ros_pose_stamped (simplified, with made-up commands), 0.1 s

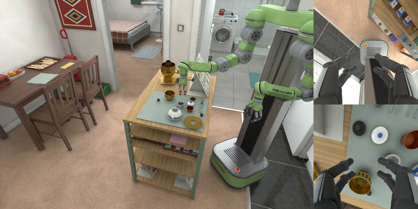R 546 -330 977, -7 -13 -99, 43 89 -15, 57, tips 19 -36 146, 18 37 146, -18 37 147, -18 -37 146. L 237 135 933, 0 0 -100, 0 -100 0, 40, tips 18 28 146, 18 -28 146, -18 -28 146, -18 28 146. Base. Camera 1245 814 1794, -31 -75 -58, -92 39 -2
right_pose: {position: {x: 0.5458, y: -0.3303, z: 0.9768}, orientation: {x: -0.221, y: -0.972, z: 0.073, w: 0.019}}
right_gripper: {position: 0.0571}
right_thumb: {thumb_x: 0.0186, thumb_y: -0.0365, thumb_z: 0.1464}
right_index: {index_x: 0.0184, index_y: 0.0366, index_z: 0.1463}
right_middle: {middle_x: -0.0184, middle_y: 0.0366, middle_z: 0.1465}
right_ring: {ring_x: -0.0184, ring_y: -0.0365, ring_z: 0.1464}
left_pose: {position: {x: 0.2370, y: 0.1345, z: 0.9335}, orientation: {x: 1.000, y: 0.000, z: -0.001, w: 0.001}}
left_gripper: {position: 0.0400}
left_thumb: {thumb_x: 0.0184, thumb_y: 0.0282, thumb_z: 0.1464}
left_index: {index_x: 0.0184, index_y: -0.0278, index_z: 0.1463}
left_middle: {middle_x: -0.0184, middle_y: -0.0278, middle_z: 0.1463}
left_ring: {ring_x: -0.0184, ring_y: 0.0278, ring_z: 0.1463}
base: {forward: 0.0000, left: 0.0000, turn_left: 0.000}

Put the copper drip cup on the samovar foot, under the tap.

right_pose: {position: {x: 0.5469, y: -0.2751, z: 0.9598}, orientation: {x: -0.226, y: -0.973, z: 0.045, w: 0.012}}
right_gripper: {position: 0.0576}
right_thumb: {thumb_x: 0.0187, thumb_y: -0.0366, thumb_z: 0.1464}
right_index: {index_x: 0.0184, index_y: 0.0370, index_z: 0.1463}
right_middle: {middle_x: -0.0184, middle_y: 0.0369, middle_z: 0.1465}
right_ring: {ring_x: -0.0184, ring_y: -0.0369, ring_z: 0.1464}
left_pose: {position: {x: 0.2372, y: 0.1344, z: 0.9336}, orientation: {x: 1.000, y: 0.000, z: -0.001, w: 0.001}}
left_gripper: {position: 0.0399}
left_thumb: {thumb_x: 0.0184, thumb_y: 0.0280, thumb_z: 0.1463}
left_index: {index_x: 0.0184, index_y: -0.0275, index_z: 0.1463}
left_middle: {middle_x: -0.0184, middle_y: -0.0275, middle_z: 0.1463}
left_ring: {ring_x: -0.0184, ring_y: 0.0275, ring_z: 0.1463}
base: {forward: 0.0000, left: 0.0001, turn_left: 0.000}
